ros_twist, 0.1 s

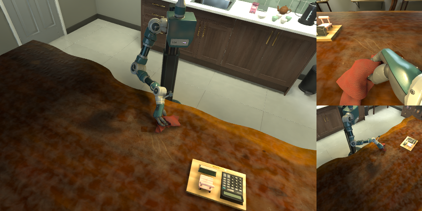R 613 -90 785, 37 48 -79, 81 -59 1, 7, tips 3 32 124, 25 50 126, 7 58 127, -10 43 56, -22 42 51. Base. Camera 1473 -247 1840, -70 8 -71, 4 100 7

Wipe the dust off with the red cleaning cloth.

twist: {linear: {x: 0.114, y: 0.210, z: 0.000}, angular: {x: -0.01, y: 0.00, z: 0.40}}
gripper: {position: 0.000}
thumb: {thumb_x: 0.000, thumb_y: 0.000, thumb_z: 0.000}
index: {index_x: 0.000, index_y: 0.000, index_z: 0.000}
middle: {middle_x: 0.000, middle_y: 0.000, middle_z: 0.000}
ring: {ring_x: 0.000, ring_y: 0.000, ring_z: 0.000}
little: {little_x: 0.000, little_y: 0.000, little_z: 0.000}
cmd_vel: {linear: {x: 0.000, y: 0.000}, angular: {z: 0.00}}
